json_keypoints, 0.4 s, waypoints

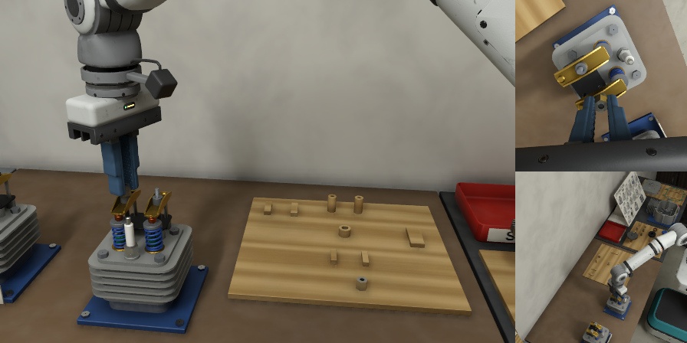R 446 535 169, 0 0 -100, -91 42 0, 13. Base. Camera -137 285 450, 91 12 -40, 13 -99 0
{"arm": {"points": [446.6, 535.2, 289.5, 461.5, 528.5, 169.4, 431.5, 542.4, 169.5]}, "base": [0.0, 0.0, 0.000]}

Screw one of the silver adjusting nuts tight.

{"arm": {"points": [446.7, 535.3, 289.2, 468.3, 525.4, 169.2, 424.7, 545.6, 169.3]}, "base": [-0.2, 0.0, 0.000]}
